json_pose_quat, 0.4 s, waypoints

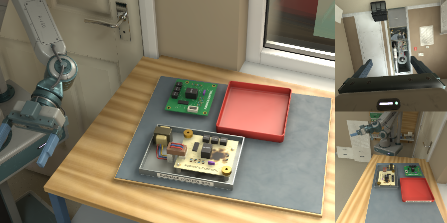R 455 -78 268, 38 -88 -28, 92 39 4, 110. Base. Camera 1294 -423 1122, -54 51 -67, 72 69 -5
{"arm": {"position": [0.455, -0.078, 0.268], "rotation": [0.510, 0.452, 0.659, -0.319], "gripper": 0.110}, "base": [0.000, 0.000, 0.000]}

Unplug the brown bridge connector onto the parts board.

{"arm": {"position": [0.456, -0.077, 0.268]}, "base": [0.017, 0.001, 0.168]}
